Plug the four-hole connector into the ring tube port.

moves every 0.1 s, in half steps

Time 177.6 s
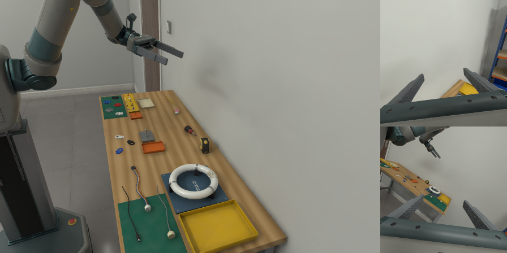C530 R349610331583510555554462425128e246648349 L486567495589525461461494408128e417500455

R498498501 L497498503500500500491
L498508494500504500500
L497526484504508502488
L497552469505516503500
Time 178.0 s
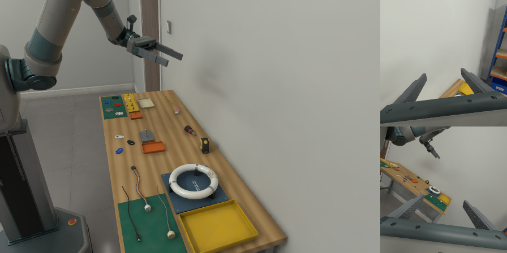C530 R349610331583510555554462425128e246648349 L486570493588526459459495409111e418500455

L495574454507522505491e544534505
R498498501 L493594443508528506500e540524526
L490606435509532508491e541522533
L486614431512534508500e550534525
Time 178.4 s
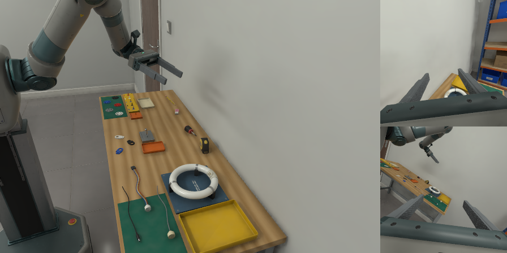C530 R349610331583510555554462425128e246648349 L485586483579531447445498416093e426505458

L483616428512534508492e559552508
L482618423512534508500e562564492
L481618425511532509491e558570485
L479618426511532509500e554572480
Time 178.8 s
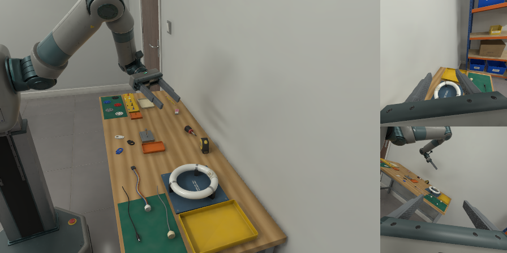C530 R349610331583510555554462425128e246648349 L483606470566538436430501428076e436514459

R497498503 L476618429509530508492e550574476
L473616428511530507500e543574474
L472616430511528507491e539576469
L470614428511528507500e533574464
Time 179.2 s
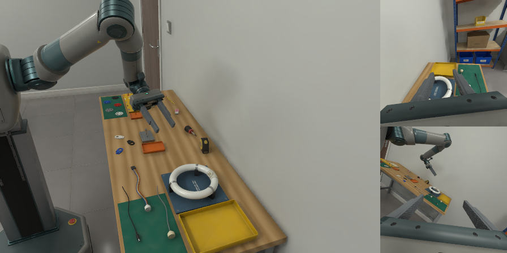C530 R349610331583510555554462425128e246648349 L479626458553545428419502441059e444527456

L469614427509526508491e530576461
L467614428509524508500e524576461
L466614429509524508492e521578453
L466612429510522505500e512592434
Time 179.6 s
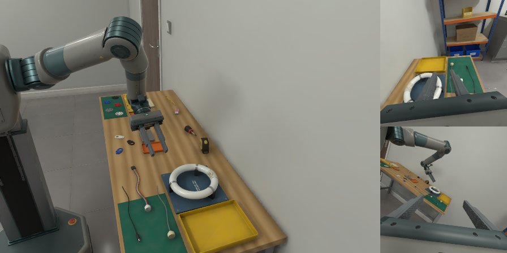C530 R349610331583510555554462425128e246648349 L474646445540551424411501454042e449541450

L465612428510522505500e501602415
L463612429510520505500e492608407
L463610429508518506500e476618392
L464600433507514505500e461626386
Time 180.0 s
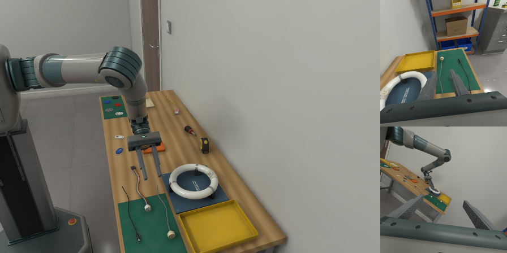C530 R349610331583510555554462425128e246648349 L469665433530555422407500464042e449559436

L466588442505510503500e448626387
L471570454504508502500e447610406
L479552466e454582431
L487532479500502500500
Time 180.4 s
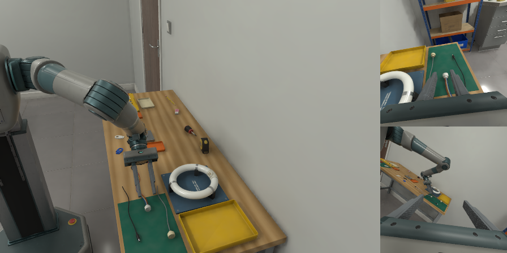C530 R349610331583510555554462425128e246648349 L464677425526558422405500469042e441577419

hold
hold
hold
L497498500
hold
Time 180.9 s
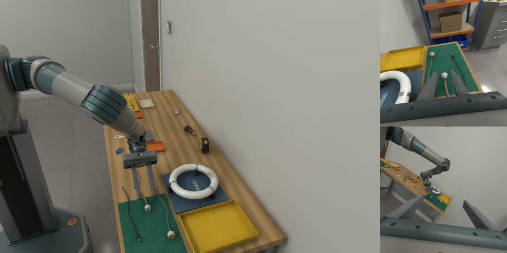C530 R349610331583510555554462425128e246648350 L464679424526557422405500469042e439580418

hold
hold
L497496503
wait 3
L502510496e487520482
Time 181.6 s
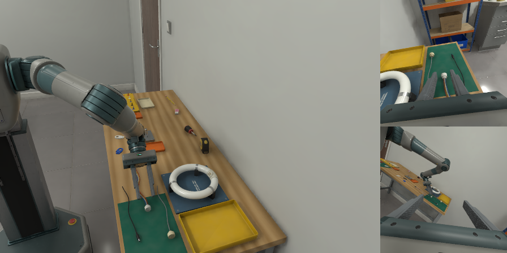C530 R349610331583510555554462425128e246648350 L464678424526557422405500469042e439580418

L502522490e475540471
L505534485e475550474
L504536483
L504530486e486532486
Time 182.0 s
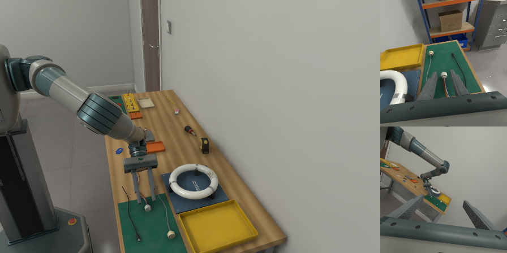C530 R349610331583510555554462425128e246647350 L465682422525557422405500469042e436587414

L502526490e483530483
L502516496e479528478
L502506496e479526481
Le486514486
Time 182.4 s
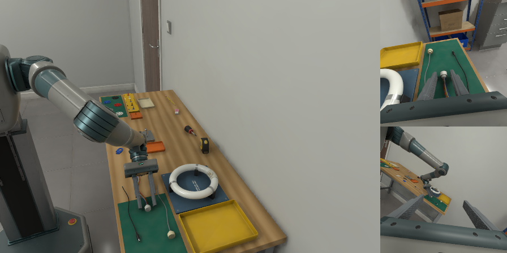C530 R349610331583510555554462425128e246648349 L465687420526557422405500469042e434592412

hold
L498500501
L498500501500500500490
hold
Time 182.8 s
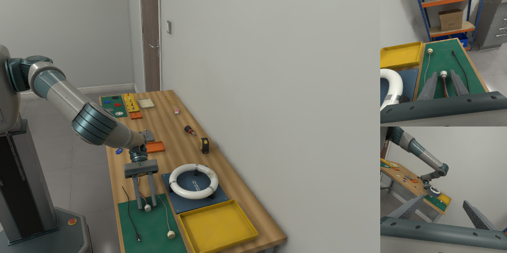C530 R349610331583510555554462425128e246648349 L465687420526557422405500469042e433593411

L498498501
hold
hold
hold
hold
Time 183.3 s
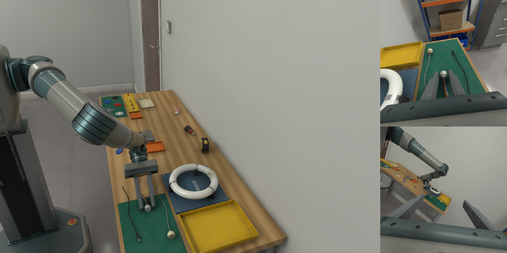C530 R349610331583510555554462425128e246648349 L465687420526557422405500469032e433593411

hold
L498498501500500500468
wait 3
L498496501
L498492501
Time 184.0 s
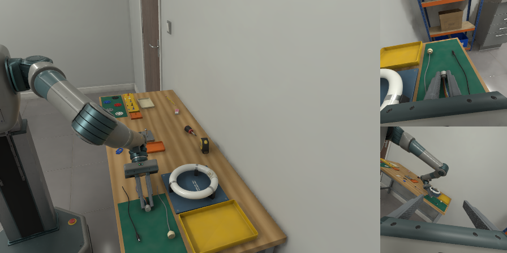C530 R349610331583510555554462425128e246648349 L465687420526557422405500469021e433593411

L500484503
L500474503
L503464503
L507456505
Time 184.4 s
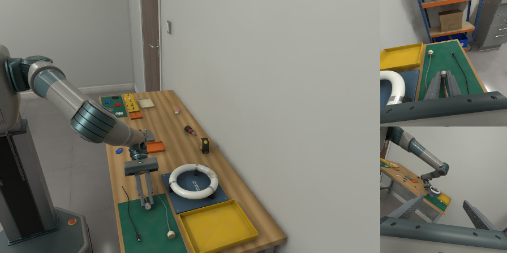C530 R349610331583510555554462425128e246648349 L465684420526558422405500469021e432590411

L509452508
L511458507
L511466507
L507480505
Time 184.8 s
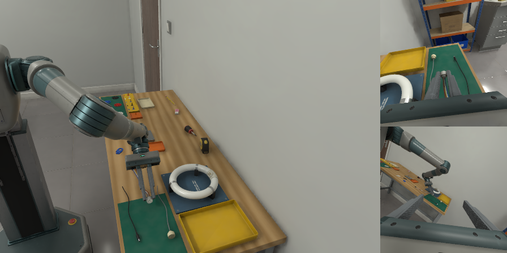C530 R349610331583510555554462425128e246648349 L467677421525558422405500469021e433585410

hold
L500496503
hold
hold
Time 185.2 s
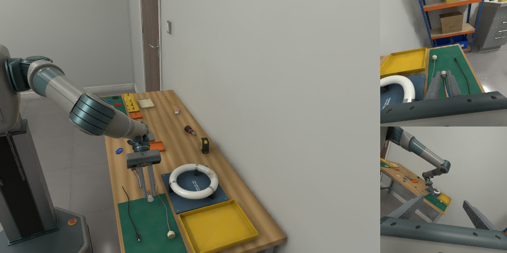C530 R349610331583510555554462425128e246648349 L468676422525557422405500469021e433585411

hold
hold
hold
L504492505498494504500
L511486509495488507500e512474511
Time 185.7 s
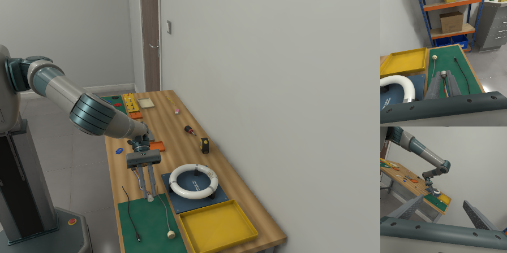C530 R349610331583510555554462425128e246648349 L468676422526557422405499468021e433584411

L520480514495480512500
L527476519493476516500
L534474524491470521500
L536474527488466523500
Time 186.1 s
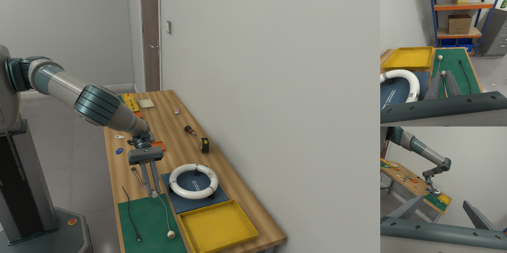C530 R349610331583510555554462425128e246648349 L472672424531557424411490456021e436578414

L539476527490464525500
L540476529488462526500
L540478529490462525500
L539480530490462525500e517448533
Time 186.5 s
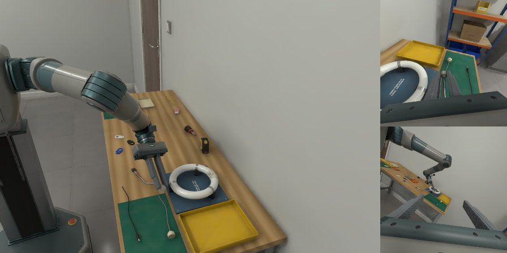C530 R349610331583510555554462425128e246648349 L479669429538557428425474439021e440570420

L539482530490462525500
L539484530490462525500
L539484530490462525500
L537486529490462525500
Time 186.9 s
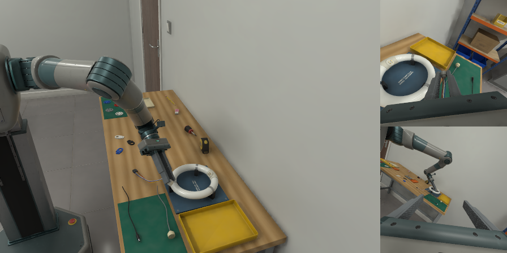C530 R349610331583510555554462425128e246648349 L486666434545559433445460427021e443562426

L539488530490462525500
L537490531490462525500e510460536
L537490531487464524500e510460533
L537490531487464524500e507460530
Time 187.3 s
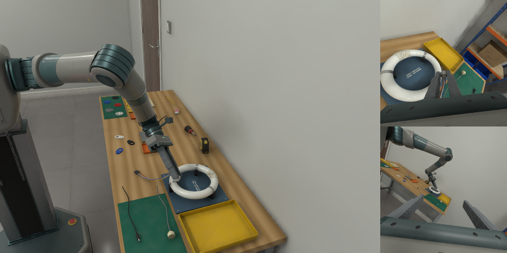C530 R349610331583510555554462425128e246648349 L492665438550562439466449421021e445555431

L537492529490464525500e504466526
L537494529490462525500e503462529
L536496530490462525500e503466529
L536498530490462525500
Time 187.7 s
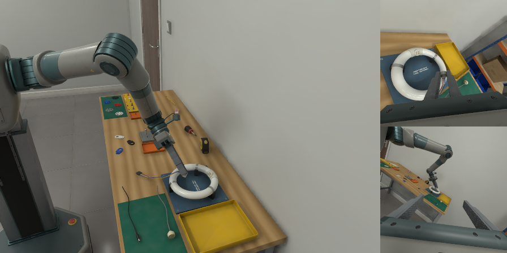C530 R349610331583510555554462425128e246648349 L500664443553566447494440420021e446549437

L536498530490462525500
L535500528490462525500
L535502528490462525500
L535504528490462525500e508476538
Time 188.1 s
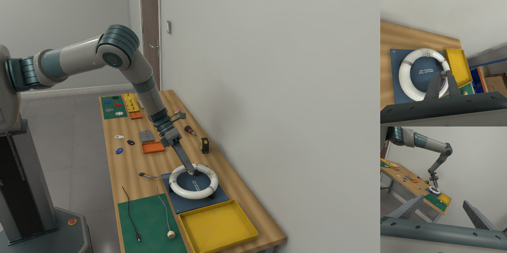C530 R349610331583510555554462425128e246648349 L506665448554571454521436426021e447544442

L535506528490462525500e511478543
L535506528488462526500e511480543
L535510528488464526500e512486545
L535512525490464525500e513490546
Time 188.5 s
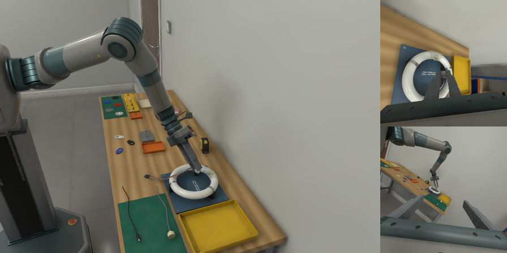C530 R349610331583510555554462425128e246648349 L512667452552576461546436438021e449541450

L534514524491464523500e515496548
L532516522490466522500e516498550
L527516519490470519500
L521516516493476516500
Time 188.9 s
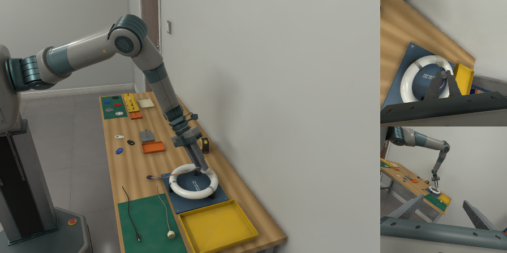C530 R349610331583510555554462425128e246648349 L518670456549581466565441453021e452540459

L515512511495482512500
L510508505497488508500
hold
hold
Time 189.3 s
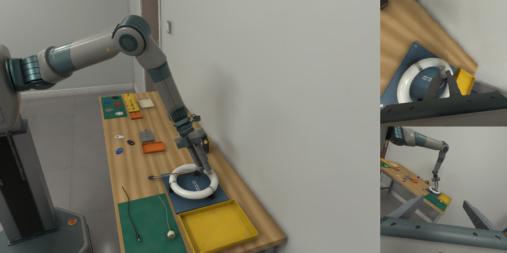C530 R349610331583510555554462425128e246648349 L521672457546583468573444460021e453541463

hold
hold
L498500501497496500500
L500504500496494498500
L502506499496492498500
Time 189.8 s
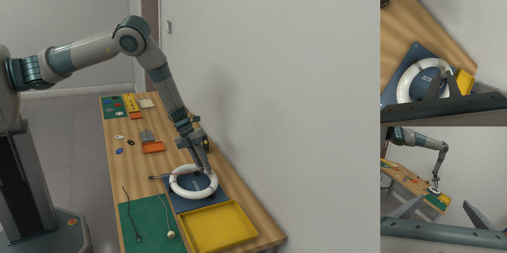C530 R349610331583510555554462425128e246648349 L521673457547582468573444462021e454541463

L503506497496492498500
L504506499497494500500
L504506502
L504504505
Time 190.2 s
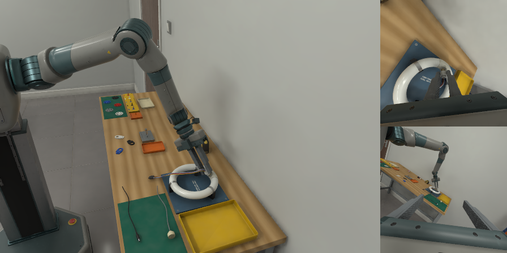C530 R349610331583510555554462425128e246648349 L522674457548582468574443466021e454543463

L504504505
L503502503
L503502503
L504504505
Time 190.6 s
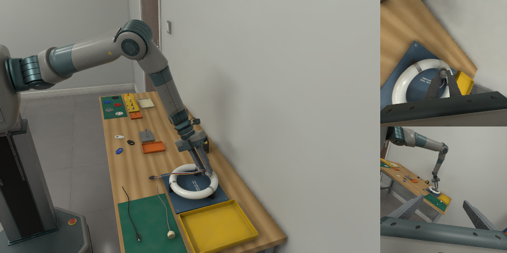C530 R349610331583510555554462425128e246648349 L523675457548581468574443466021e455544463

L507506505
L509508508
L511510509
hold
